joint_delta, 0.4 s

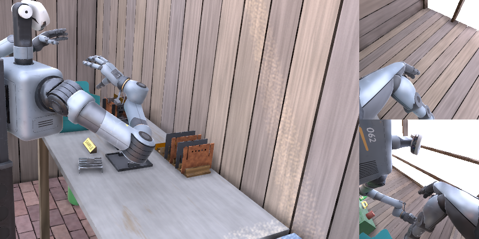R joints 27 60 -36 124 -7 51 66, 358 1 356, -9 96 -27, -34 23 91, 96, tips 17 -13 122, 29 106 123, 6 107 125, -18 107 121. L joints -38 59 58 131 138 -15 30, 462 402 444, 56 -82 12, -76 -56 -33, 96, tips 17 13 122, 29 -106 123, 6 -107 125, -18 -107 121. Torso joints 659. Camera -645 -1295 751, 74 59 -33, 65 -75 10

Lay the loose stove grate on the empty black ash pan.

R720492332495405626390500 L500501501500500500501500 T499
